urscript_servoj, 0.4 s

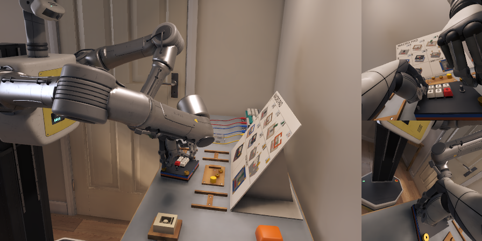R joints 90 50 -100 90 -39 63 85, 525 -67 59, 0 0 -100, -65 76 0, 0, tips 18 46 130, 28 58 136, 6 51 133, -11 47 59. L joints 111 24 -126 129 -163 92 -9, 576 46 39, 57 -29 -77, -82 -21 -53, 0, tips 19 -48 131, 26 -60 135, 6 -59 134, -11 -46 63. Torso joints 649. Base. Camera 708 -917 481, -16 94 -30, 98 18 2
servoj([1.5705, 0.8773, -1.7474, 1.5731, -0.6739, 1.0926, 1.4857]) # right
rq_move(255) # right
set_thumb([0.018, 0.046, 0.130]) # right
set_index([0.028, 0.058, 0.136]) # right
set_middle([0.006, 0.051, 0.133]) # right
set_ring([-0.011, 0.047, 0.059]) # right
servoj([1.9417, 0.4238, -2.1989, 2.2468, -2.8378, 1.6051, -0.1657]) # left
rq_move(255) # left
set_thumb([0.019, -0.048, 0.131]) # left
set_index([0.026, -0.060, 0.135]) # left
set_middle([0.006, -0.059, 0.134]) # left
set_ring([-0.011, -0.046, 0.063]) # left
set_torso([0.649])
set_base([0.000, 0.000, 0.0000])

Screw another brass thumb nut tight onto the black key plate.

servoj([1.5711, 0.8478, -1.7348, 1.5425, -0.6789, 1.1704, 1.4039]) # right
rq_move(199) # right
set_thumb([0.015, 0.030, 0.133]) # right
set_index([0.028, 0.071, 0.138]) # right
set_middle([0.007, 0.068, 0.136]) # right
set_ring([-0.011, 0.044, 0.070]) # right
servoj([1.9402, 0.4217, -2.1962, 2.2435, -2.8366, 1.6063, -0.1677]) # left
rq_move(223) # left
set_thumb([0.016, -0.033, 0.136]) # left
set_index([0.026, -0.062, 0.135]) # left
set_middle([0.007, -0.062, 0.135]) # left
set_ring([-0.011, -0.043, 0.071]) # left
set_base([0.000, 0.000, -0.0003])
